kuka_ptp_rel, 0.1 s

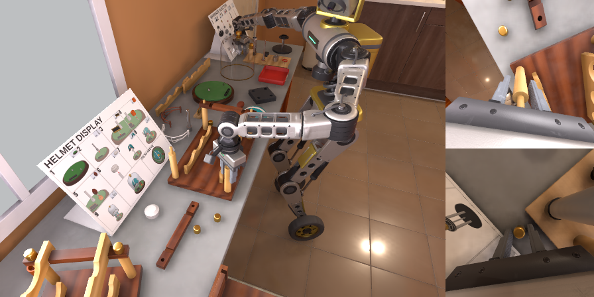R joints 55 69 -84 19 -84 70 95, 256 -758 15, -21 -16 -97, -59 81 -1, 32. L joints 78 64 -86 80 -94 83 -134, 476 420 105, 0 0 -100, 49 -87 0, 39. Torso joints 406. Base. Camera 550 1035 785, -7 -74 -67, -100 9 0

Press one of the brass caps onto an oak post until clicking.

R: PTP_REL {A1 -0.06, A2 0.04, A3 0.02, A4 0.07, A5 0.04, A6 -0.03, A7 0.00}
